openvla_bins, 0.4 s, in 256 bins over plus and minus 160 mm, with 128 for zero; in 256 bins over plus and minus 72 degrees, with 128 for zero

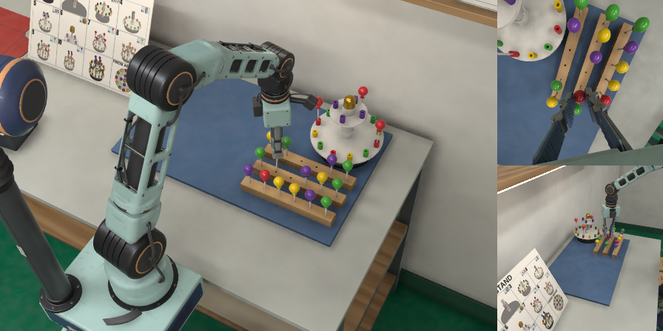R 69 -47 1670, 5 61 79, 8 78 -62, 24. Base. Camera 1421, -6 -62 -78

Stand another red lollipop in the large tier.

177 93 98 128 128 128 37 128 128 128
